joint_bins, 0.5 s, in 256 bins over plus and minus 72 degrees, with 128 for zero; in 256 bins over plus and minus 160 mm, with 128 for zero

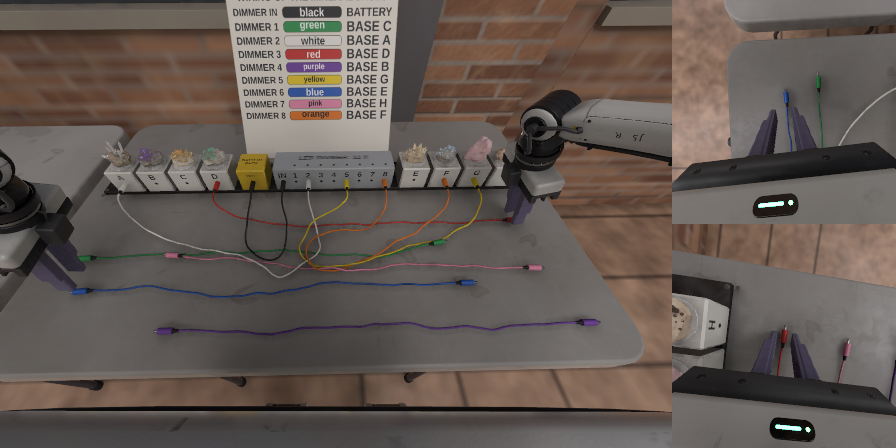R joints 95 46 -116 76 -97 77 120, 539 -420 30, 1 -30 -95, -100 -2 0, 26. L joints 96 83 -104 117 -106 94 132, 353 473 81, -5 29 -95, 99 14 -1, 26. Torso joints 284. Base. Head 0 53. Camera 145 0 506, 61 0 -80, 0 -100 0

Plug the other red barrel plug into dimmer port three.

125 127 128 126 127 125 128 0 128 128 128 128 128 128 128 51 128 128 128 128 128 128
